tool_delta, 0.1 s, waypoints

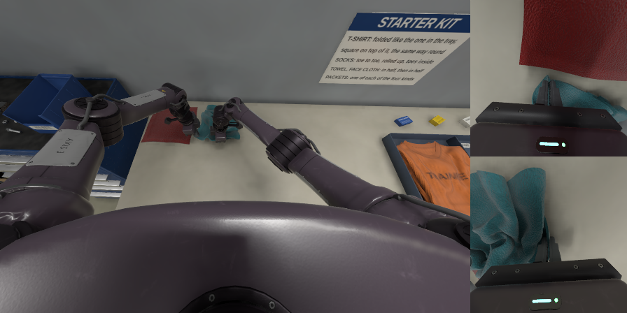R -86 699 451, -15 99 8, 12 10 -99, 3. L -205 699 486, 13 99 5, -3 -5 100, 3. Base. Head 0 63. Camera 715, 0 89 45, 100 0 0

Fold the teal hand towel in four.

R501502503500499501499 L501499502500500500498 B500500500 E500500
